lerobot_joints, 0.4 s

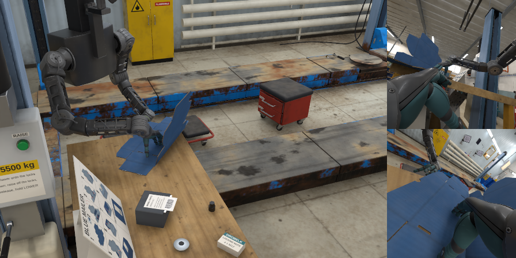R joints 46 30 -49 79 85 -79 -74, 547 -118 836, 7 3 -100, -23 97 2, 96, tips 15 -8 123, 21 106 124, 4 105 125, -12 107 122. L joints -32 13 -11 99 124 -57 -79, 267 35 766, 1 -95 -30, -76 19 -62, 96, tips 15 12 123, 21 -103 125, 4 -106 126, -12 -107 121. Torso joints 336. Base. Camera 1614 -1296 1879, -49 71 -51, 82 57 1
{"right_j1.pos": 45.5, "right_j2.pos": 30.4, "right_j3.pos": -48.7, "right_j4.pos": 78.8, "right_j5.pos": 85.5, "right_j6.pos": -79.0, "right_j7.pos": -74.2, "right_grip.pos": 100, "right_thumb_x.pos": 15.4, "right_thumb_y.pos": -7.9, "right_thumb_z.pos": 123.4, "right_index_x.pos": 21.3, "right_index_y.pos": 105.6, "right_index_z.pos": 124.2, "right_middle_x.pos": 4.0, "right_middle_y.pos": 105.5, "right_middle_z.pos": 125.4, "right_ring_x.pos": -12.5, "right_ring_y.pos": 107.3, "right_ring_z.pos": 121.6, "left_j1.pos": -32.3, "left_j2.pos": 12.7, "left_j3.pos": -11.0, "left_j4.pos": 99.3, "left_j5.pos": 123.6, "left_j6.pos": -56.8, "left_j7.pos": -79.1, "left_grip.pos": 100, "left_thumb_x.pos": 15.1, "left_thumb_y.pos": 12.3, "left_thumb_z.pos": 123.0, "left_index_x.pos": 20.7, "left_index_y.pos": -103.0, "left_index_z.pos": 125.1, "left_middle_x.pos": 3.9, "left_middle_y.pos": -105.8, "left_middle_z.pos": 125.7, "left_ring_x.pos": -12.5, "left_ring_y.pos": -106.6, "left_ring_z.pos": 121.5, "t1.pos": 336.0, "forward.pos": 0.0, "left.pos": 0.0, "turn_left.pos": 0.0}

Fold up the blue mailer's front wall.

{"right_j1.pos": 45.2, "right_j2.pos": 30.7, "right_j3.pos": -49.8, "right_j4.pos": 78.7, "right_j5.pos": 83.7, "right_j6.pos": -78.8, "right_j7.pos": -73.6, "right_grip.pos": 87, "right_thumb_x.pos": 16.2, "right_thumb_y.pos": -7.6, "right_thumb_z.pos": 123.6, "right_index_x.pos": 21.3, "right_index_y.pos": 105.5, "right_index_z.pos": 124.2, "right_middle_x.pos": 4.2, "right_middle_y.pos": 92.5, "right_middle_z.pos": 127.5, "right_ring_x.pos": -12.4, "right_ring_y.pos": 107.3, "right_ring_z.pos": 121.7, "left_j1.pos": -28.8, "left_j2.pos": 11.6, "left_j3.pos": -13.3, "left_j4.pos": 98.5, "left_j5.pos": 129.6, "left_j6.pos": -53.2, "left_j7.pos": -91.0, "left_grip.pos": 100, "left_thumb_x.pos": 15.0, "left_thumb_y.pos": 12.0, "left_thumb_z.pos": 123.1, "left_index_x.pos": 20.8, "left_index_y.pos": -105.9, "left_index_z.pos": 123.9, "left_middle_x.pos": 4.2, "left_middle_y.pos": -106.6, "left_middle_z.pos": 125.1, "left_ring_x.pos": -12.5, "left_ring_y.pos": -106.6, "left_ring_z.pos": 121.5, "t1.pos": 335.1, "forward.pos": 0.1, "left.pos": 0.0, "turn_left.pos": 0.0}
